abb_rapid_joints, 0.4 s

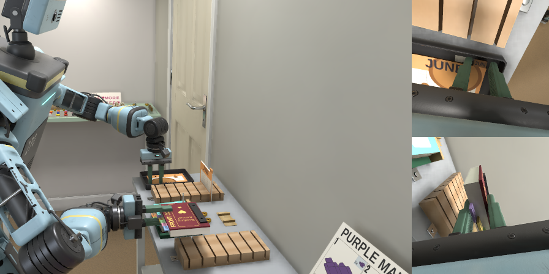R joints 61 37 -94 118 -53 -78 10, 470 -100 115, 99 15 -1, 1 0 100, 23. L joints 61 59 -55 102 66 -85 136, 446 365 31, 0 -1 -100, -99 -17 0, 29. Torso joints 453. Base. Camera 411 -1245 665, 13 95 -27, 99 -12 4
T_ROB_R: MoveAbsJ [61.1,37.2,-94.4,117.7,-53.1,-78.2,9.7], vmax, fine, tool0;
T_ROB_R: g_MoveTo 23.0;
T_ROB_L: MoveAbsJ [61.1,59.5,-54.9,102.5,65.8,-85.2,136.3], vmax, fine, tool0;
T_ROB_L: g_MoveTo 28.9;
Set_torso [453.1];
Set_base [0.0,0.0,0.0];

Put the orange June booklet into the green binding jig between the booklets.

T_ROB_R: MoveAbsJ [61.1,37.1,-94.5,117.6,-53.4,-78.2,9.7], vmax, fine, tool0;
T_ROB_R: g_MoveTo 0.0;
T_ROB_L: MoveAbsJ [70.5,52.5,-53.4,100.9,65.8,-96.0,138.5], vmax, fine, tool0;
Set_base [-0.1,0.1,0.0];
